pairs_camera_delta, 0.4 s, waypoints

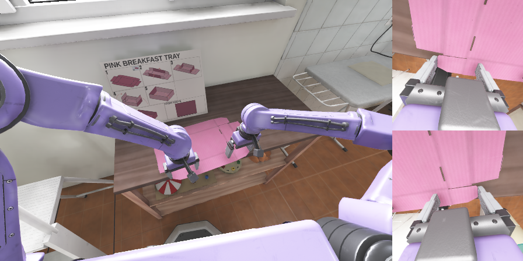R 182 86 637, -3 62 79, 94 -26 24, 94. L -50 155 586, 3 60 80, 94 -30 18, 94. Base. Camera 575, 0 -61 -79

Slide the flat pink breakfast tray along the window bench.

R: position x=-30 y=+25 z=-20 rotation rx=-0.3 ry=+2.6 rz=+4.3 | L: position x=-39 y=+9 z=-8 rotation rx=+0.0 ry=+3.0 rz=+3.6 | base forward=+0 left=+0 turn_left=+0.0
